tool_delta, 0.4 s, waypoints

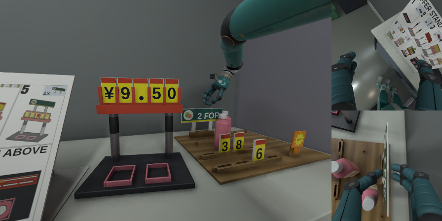R 232 20 604, -53 85 4, -30 -23 93, 18, tips 0 -18 145, 12 17 146, -12 17 146. L -428 -150 -126, -37 86 34, 44 -17 88, 126, tips 0 75 145, 12 -74 147, -12 -74 147. Base. Head -46 6. Camera 225, 0 11 99, 100 0 0

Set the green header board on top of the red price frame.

R496498550498500503501t500500500i500499500m500499500 L500499500 B500500500 E501500
